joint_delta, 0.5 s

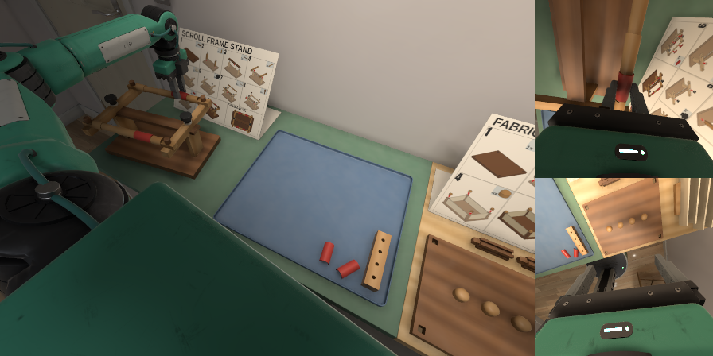R joints 116 65 -93 118 -70 103 -125, 461 -319 388, 0 0 -100, 0 -100 0, 110. L joints 70 81 -72 75 -95 88 -78, 515 708 178, -1 4 -100, 95 30 0, 25. Torso joints 667. Base. Head 37 53. Camera 113 45 650, 48 36 -80, 60 -80 0

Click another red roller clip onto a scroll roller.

L502498503506502507508476 B500500500 E499500
